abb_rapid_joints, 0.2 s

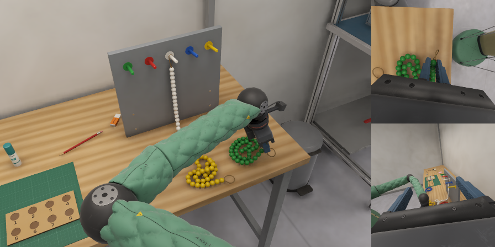R joints 38 53 19 117 -65 75 -15, 603 -443 529, 48 87 -7, 88 -48 3, 110. L joints 86 17 -93 110 -85 72 -34, 575 -196 56, -19 -25 -95, -81 58 1, 14. Torso joints 592. Camera 236 500 859, 52 -51 -68, -72 -69 -3
T_ROB_R: MoveAbsJ [38.4,52.6,19.1,116.8,-65.2,74.7,-15.1], vmax, fine, tool0;
T_ROB_R: g_MoveTo 110.0;
T_ROB_L: MoveAbsJ [86.2,16.5,-92.9,109.7,-84.7,72.0,-34.3], vmax, fine, tool0;
T_ROB_L: g_MoveTo 14.2;
Set_torso [592.1];

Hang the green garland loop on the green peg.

T_ROB_L: MoveAbsJ [88.7,17.6,-90.6,110.5,-82.9,73.1,-28.6], vmax, fine, tool0;
T_ROB_L: g_MoveTo 0.4;
